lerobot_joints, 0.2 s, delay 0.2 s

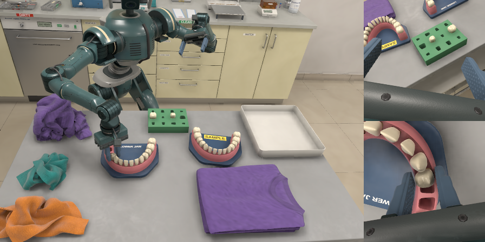R joints 86 72 -85 78 -93 90 17, 471 -511 66, 3 -2 -100, -20 -98 1, 29. L joints 52 45 -21 136 -92 73 -17, 372 73 275, 36 -82 -44, -90 -18 -39, 110. Torso joints 318. Base. Camera 1112 -986 870, -45 64 -62, 77 63 8
{"right_j1.pos": 86.1, "right_j2.pos": 71.9, "right_j3.pos": -84.6, "right_j4.pos": 77.8, "right_j5.pos": -92.8, "right_j6.pos": 90.1, "right_j7.pos": 17.3, "right_grip.pos": 27, "left_j1.pos": 52.4, "left_j2.pos": 45.3, "left_j3.pos": -21.2, "left_j4.pos": 136.1, "left_j5.pos": -91.9, "left_j6.pos": 72.6, "left_j7.pos": -16.8, "left_grip.pos": 100, "t1.pos": 317.9, "forward.pos": 0.0, "left.pos": 0.0, "turn_left.pos": 0.0}

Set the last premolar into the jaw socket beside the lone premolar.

{"right_j1.pos": 87.0, "right_j2.pos": 71.9, "right_j3.pos": -84.1, "right_j4.pos": 77.8, "right_j5.pos": -92.8, "right_j6.pos": 91.4, "right_j7.pos": 17.4, "right_grip.pos": 34, "left_j1.pos": 52.4, "left_j2.pos": 45.3, "left_j3.pos": -21.2, "left_j4.pos": 136.1, "left_j5.pos": -91.9, "left_j6.pos": 72.6, "left_j7.pos": -16.8, "left_grip.pos": 100, "t1.pos": 317.9, "forward.pos": 0.2, "left.pos": -0.1, "turn_left.pos": 0.0}
